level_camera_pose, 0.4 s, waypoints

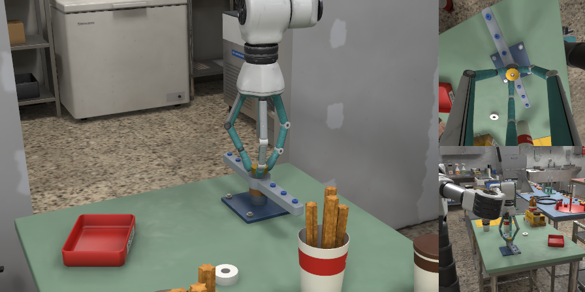R 68 440 1042, -1 100 0, 90 1 -45, 25, tips 0 -18 199, 19 10 199, -16 8 199. Base. Camera 522, 0 36 93, 100 1 0
R517610510499600500590501455025t500500500i500500500m500500500 B500500500

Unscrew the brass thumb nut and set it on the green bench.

R518610511500600500581500558010t500510497i485490494m512500497
